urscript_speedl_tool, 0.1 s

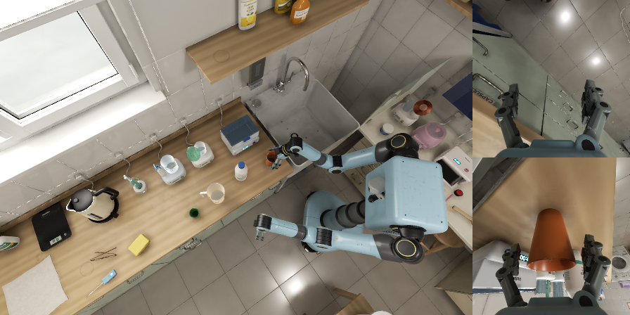R 205 1354 524, -48 88 -3, 5 -1 -100, 102. L 141 1406 131, 5 100 -1, -21 0 -98, 104. Camera 1747, 0 93 37, 100 0 0

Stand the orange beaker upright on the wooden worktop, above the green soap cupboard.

speedl(in_tool([0.000, 0.000, 0.000, 0.00, 0.00, 0.00]), a=5) # right
rq_move(4) # right
speedl(in_tool([0.000, 0.000, 0.000, 0.00, 0.00, 0.00]), a=5) # left
rq_move(0) # left
